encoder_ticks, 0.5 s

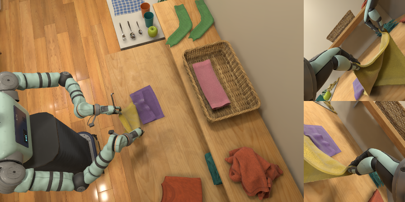R joints 51 24 -11 88 57 -94 37, 639 -169 967, 14 4 -99, 94 29 15, 0, tips 13 32 105, 18 40 105, 7 44 107. L joints 55 22 -52 105 19 -94 93, 563 -10 962, 53 -6 -85, -84 10 -53, 0, tips 13 -37 105, 20 -46 107, 1 -43 105. Torso joints 249. Base. Camera 664 -467 2130, 8 37 -93, 96 -29 -4
2627,2324,1925,3048,2694,980,2468,0,13,32,105,18,40,105,7,44,107,2671,2298,1454,3243,2267,977,3110,0,13,-37,105,20,-46,107,1,-43,105,249,0,0,2048

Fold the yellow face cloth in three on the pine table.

2636,2302,1918,3114,2671,910,2569,0,16,61,92,15,23,96,4,33,100,2719,2385,1551,3250,2495,981,2997,0,16,-64,92,16,-27,97,4,-34,100,249,0,0,2048
